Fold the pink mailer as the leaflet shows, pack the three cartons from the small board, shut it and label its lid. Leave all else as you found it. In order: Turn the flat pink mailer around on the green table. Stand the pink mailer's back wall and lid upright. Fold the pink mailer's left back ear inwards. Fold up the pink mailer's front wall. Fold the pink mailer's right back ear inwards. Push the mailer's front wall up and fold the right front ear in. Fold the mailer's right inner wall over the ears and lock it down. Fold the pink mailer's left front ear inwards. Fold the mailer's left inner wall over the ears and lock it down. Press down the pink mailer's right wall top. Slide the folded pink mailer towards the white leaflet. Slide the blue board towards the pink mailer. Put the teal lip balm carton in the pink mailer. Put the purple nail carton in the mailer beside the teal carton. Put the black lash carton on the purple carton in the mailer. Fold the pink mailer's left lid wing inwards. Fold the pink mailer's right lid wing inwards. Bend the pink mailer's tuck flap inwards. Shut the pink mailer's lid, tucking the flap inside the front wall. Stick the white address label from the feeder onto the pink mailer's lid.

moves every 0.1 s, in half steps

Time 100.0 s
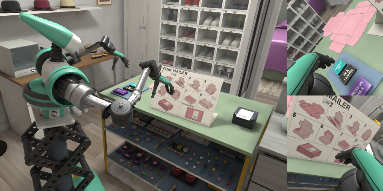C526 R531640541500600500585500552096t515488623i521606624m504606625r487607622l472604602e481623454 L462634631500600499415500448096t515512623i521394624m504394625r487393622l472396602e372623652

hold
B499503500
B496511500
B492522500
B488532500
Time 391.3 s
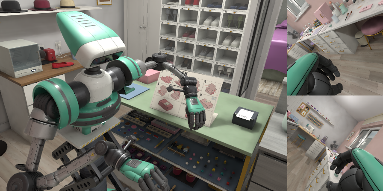C526 R520640364554574460560433456024t515527625i524567625m506566625r490540567l479539559e402662390 L563650467503598483485518597014t515467625i521439625m504439625r488438621l472436609e528604579

B536500500
B534500500
B532500500
B529500501
B526501501
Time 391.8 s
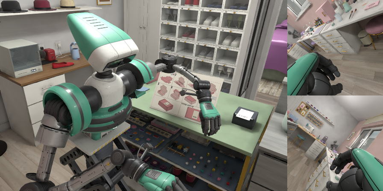C526 R533640355554574461560433456024t515527625i524567625m506566625r490540567l479539559e416662379 L577650458503598483484517597014t515467625i521439625m504439625r488438621l472436609e542604569

B524501500
B521500500
B518500500
B515500500
B513500500
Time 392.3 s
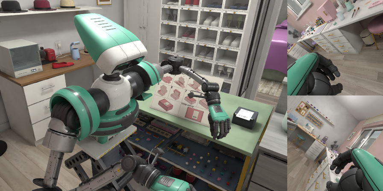C526 R541640349554574461560433456024t515527625i524567625m506566625r490540567l479539559e425662373 L585650452503598483484517597014t515467625i521439625m504439625r488438621l472436609e551604563

B509500500
B506500500
hold
B502500505
B504499514
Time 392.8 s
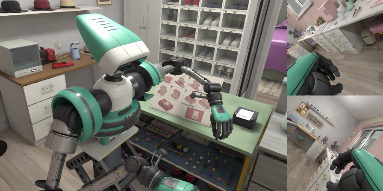C526 R544640348555574461561433457024t515527625i524567625m506566625r490540567l479539559e428662371 L586649452503598483484518597014t515467625i521439625m504439625r488438621l472436609e553604561

B508497526
B512495537
B515495548
B518494558
B521493566
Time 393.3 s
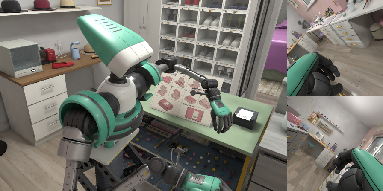C526 R567640356560574470567433468024t515527625i524567625m506566625r490540567l479539559e446662361 L592649465506598483468518593014t515467625i521439625m504439625r488438621l472436609e542604567

B524492573
B525492578
B526492581
B526492582
B526492581
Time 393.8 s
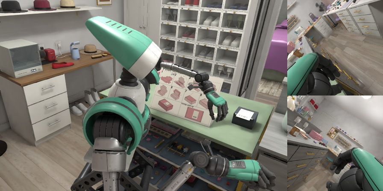C526 R599640376566574487573433485024t515527625i524567625m506566625r490540567l479539559e484662350 L596649488510598485445518582014t515467625i521439625m504439625r488438621l472436609e520604574

B525492579
B524493575
B522493568
B519494560
B516494551
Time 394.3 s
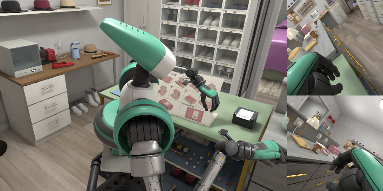C526 R628640406567574505574433506024t515527625i524567625m506566625r490540567l479539559e521662349 L594650513513598489425517564014t515467625i521439625m504439625r488438621l472436609e498604575

B513495541
B510496529
B506498517
B502499508
B501498510
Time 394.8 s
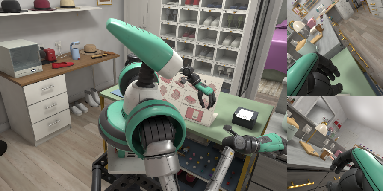C526 R634640416566574510573433512024t515527625i524567625m506566625r490540567l479539559e535662351 L592650520514598490420518558014t515467625i521439625m504439625r488438621l472436609e490604574

B502494519
B504490531
B505487542
B507485553
B509482562
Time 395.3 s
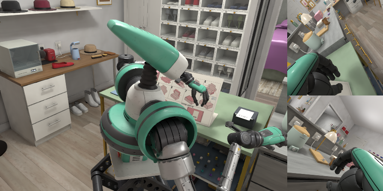C526 R640640431564574520571433522024t515527625i524567625m506566625r490540567l479539559e549662352 L584649527516598492413518546014t515467625i521439625m504439625r488438621l472436609e478604568

B510479570
B510478576
B511477580
B512476582
B512476582
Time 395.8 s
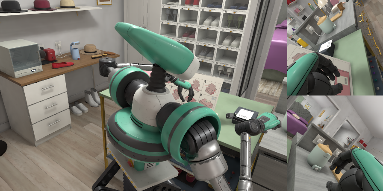C526 R646640461556574537562433541024t515527625i524567625m506566625r490540567l479539559e580662360 L565649538517598497404518520014t515467625i521439625m504439625r488438621l472436609e453604548

B511477580
B510477577
B510479572
B509481564
B508484555
